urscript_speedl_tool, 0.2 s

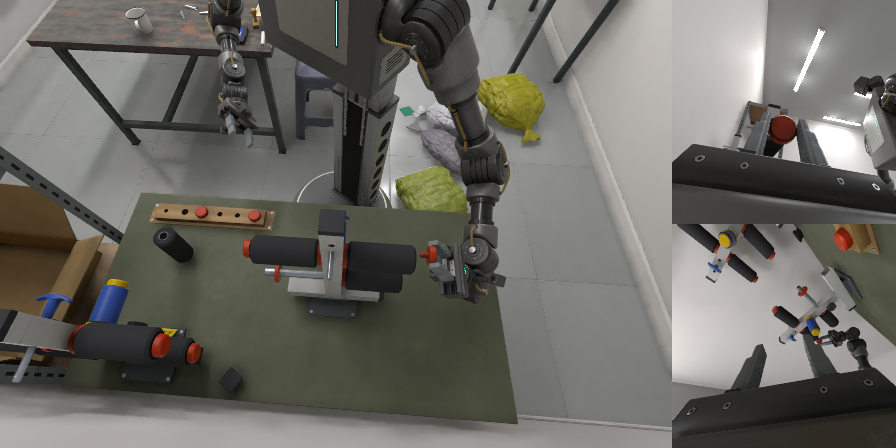R -271 693 630, 27 -15 -95, 57 82 3, 52. L 198 590 229, -59 -81 6, 9 1 100, 36. Base. Camera 884, 0 89 45, 100 0 0

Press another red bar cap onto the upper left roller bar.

speedl(in_tool([0.000, 0.000, 0.000, 0.00, 0.00, 0.00]), a=5) # right
rq_move(133) # right
speedl(in_tool([0.011, -0.042, 0.003, 0.02, 0.11, -0.02]), a=5) # left
rq_move(194) # left
set_base([0.000, 0.000, 0.00])
